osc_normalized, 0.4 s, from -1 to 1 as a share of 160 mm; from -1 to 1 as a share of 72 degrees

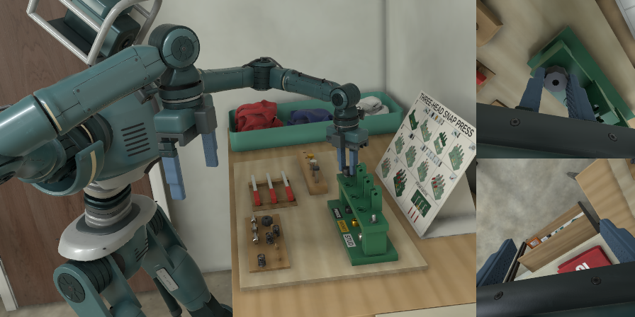R 384 -260 410, 0 0 -100, 0 100 0, 110. L 498 365 139, 0 -1 -100, 87 -49 0, 29. Base. Camera 763 -889 735, -40 83 -39, 92 38 -12

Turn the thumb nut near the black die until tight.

[0.000, 0.000, 0.000, 0.000, 0.000, 0.000, -1.00, -0.001, -0.004, 0.000, 0.000, -0.002, -0.007, 0.24, 0.000, 0.000, 0.000]
